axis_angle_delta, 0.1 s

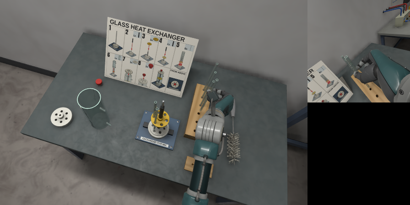R 818 -362 262, 73 42 -54, 50 -87 0, 0, tips 15 35 124, 16 55 126, 6 45 64, -10 42 56, -22 41 51. Base. Camera 375 -235 918, 45 9 -89, 29 -96 4

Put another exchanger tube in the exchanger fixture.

position: -1.2 1.0 2.2; rotation: 0.06 0.06 1.00 1.0; thumb: 0.1 1.0 -0.4; index: 0.2 -1.1 -0.4; middle: 0.0 0.0 0.0; ring: 0.0 0.0 0.0; little: 0.0 0.0 0.0
